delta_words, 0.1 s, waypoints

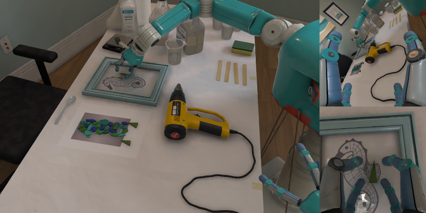R -160 738 982, -52 84 16, 78 39 50, 49, tips 0 -32 123, 30 0 123, 0 31 123, -31 0 123. L 291 568 365, -27 15 95, 96 3 27, 126, tips 0 73 123, 73 0 123, 0 -73 123, -73 0 123. Camera 778, -1 70 72, 100 1 0

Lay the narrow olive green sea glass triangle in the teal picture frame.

R right 3 up 17 near 1 tipaway 0 open 11t500495500i506500500m500506500r494500500 L right 1 tipaway 0
